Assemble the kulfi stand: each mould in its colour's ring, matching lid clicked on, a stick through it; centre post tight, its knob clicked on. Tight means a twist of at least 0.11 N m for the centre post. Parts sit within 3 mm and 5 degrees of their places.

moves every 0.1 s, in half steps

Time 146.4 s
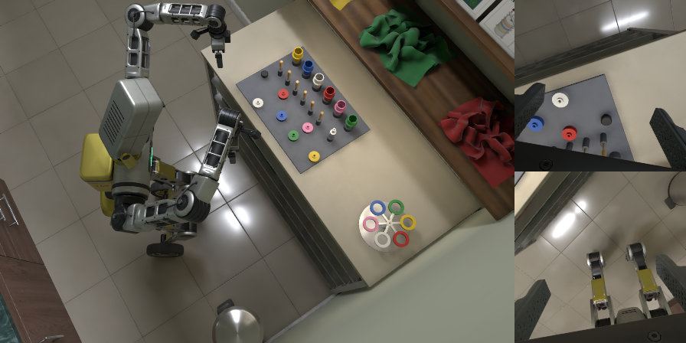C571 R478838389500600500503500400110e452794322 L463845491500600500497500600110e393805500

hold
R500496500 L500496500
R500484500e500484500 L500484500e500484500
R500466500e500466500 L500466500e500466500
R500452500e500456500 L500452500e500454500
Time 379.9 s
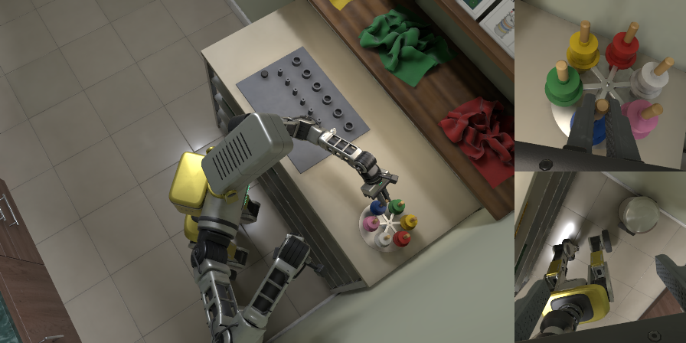C571 R522799283500600500477500403110e484774229 L623876347551571451431500428012e544861418

L500548500
L500536500
L500524500
L500512500
hold
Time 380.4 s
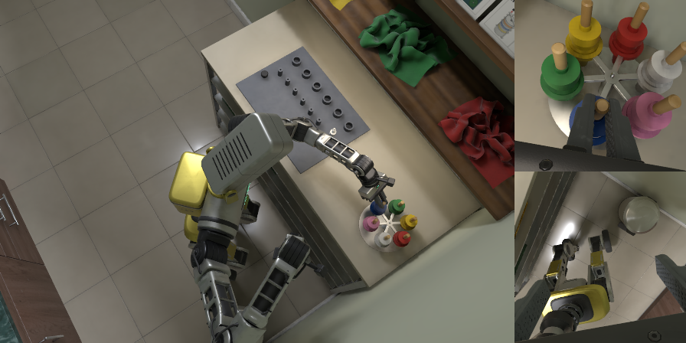C571 R522799283500600500477500403110e484774229 L623883347551571451431500428012e541864418

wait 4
L500498500
hold
hold
hold
L499500502500500500512
hold
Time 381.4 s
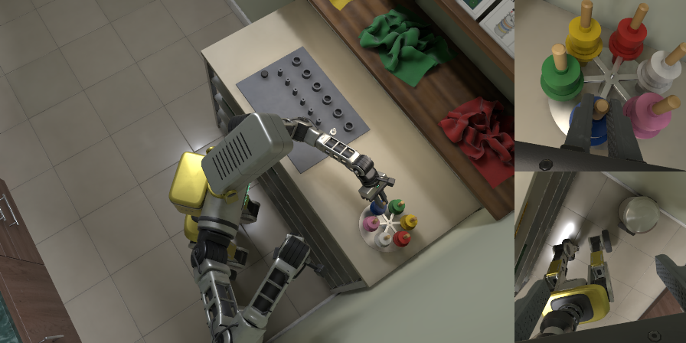C571 R522799283500600500477500403110e484774229 L623882347551571451431500428024e541864418

hold
hold
L498492504
L491476509
L484464521501498503500
L474460532504496506500
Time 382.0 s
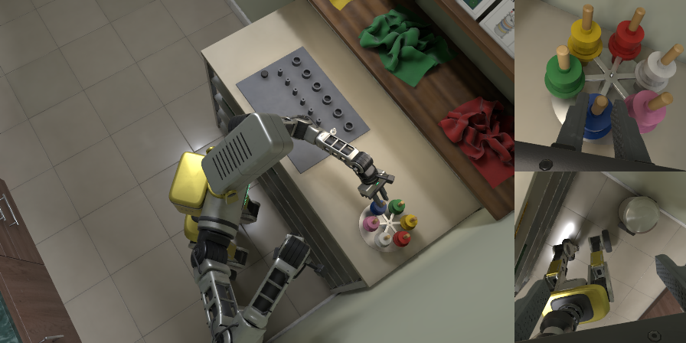C571 R522799283500600500477500403110e484774229 L621878349551571452431500427024e541863420

L465464552510492511504
L454468573515488516500
L446472590517486521500
L441478596517488521500
L441482596512486517506
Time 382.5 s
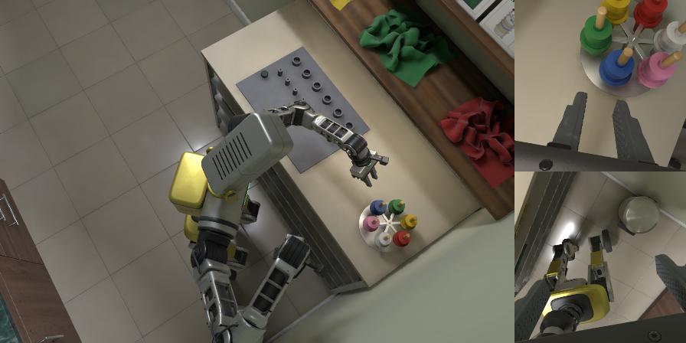C571 R522799283500600500477500403110e484774229 L608869369544583466439500421028e539856434

L441488596507484510500e453484571
L442492599503484503500e435484576
L443494597501484503500
L444494595499482502505
L446496590500484500500e413470566
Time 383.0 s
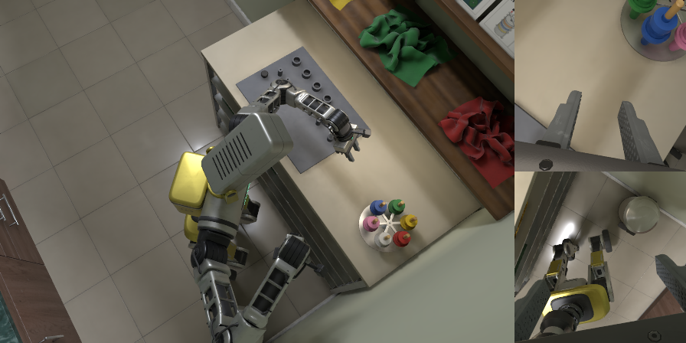C571 R522799283500600500477500403110e484774229 L593866395545586475452500412039e521850454

L448496586502486501500e413488546
L450496583501486503500e416508526
L452500582500486500500e416530506
L457522577498488495500
L462548569497488492503
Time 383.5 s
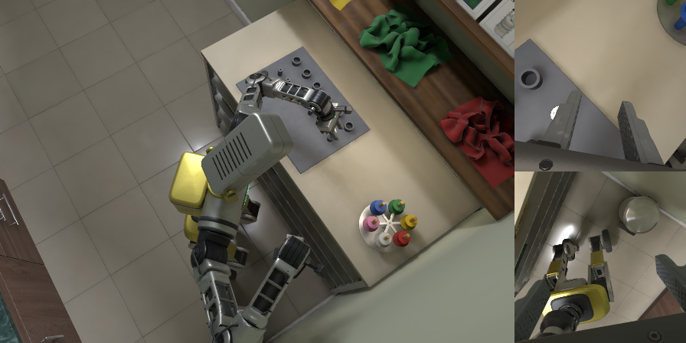C571 R522799283500600500477500403110e484774229 L579867416550584480463500407039e497855459

L468568560495486482500
L475576555492484474500
L479568546494484475500
L484554535496488480500
L490536522499492488500
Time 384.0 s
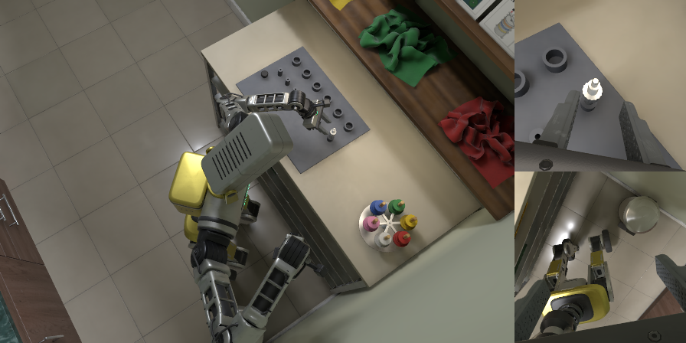C571 R522799283500600500477500403110e484774229 L573884429567572483475500403042e469869443

L495520511498496495500
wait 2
L500500500
hold
L500502500
L510512498
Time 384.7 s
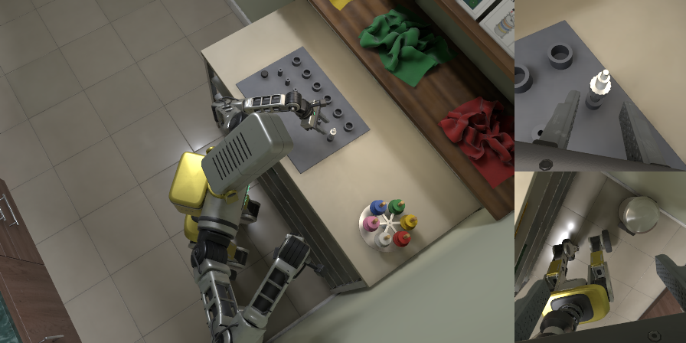C571 R522799283500600500477500403110e484774229 L572887431569570483476500403042e466870440

L524526495
L534536493
L536538492
L529530493
L520520496
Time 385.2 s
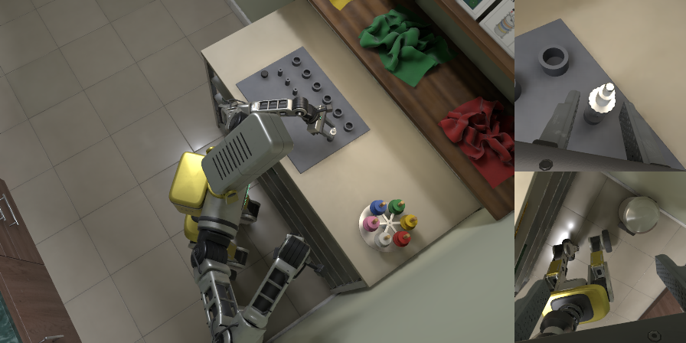C571 R522799283500600500477500403110e484774229 L580895429569571483476500403042e472873439

L508510497
L503504499
hold
L500500500500500500469
hold
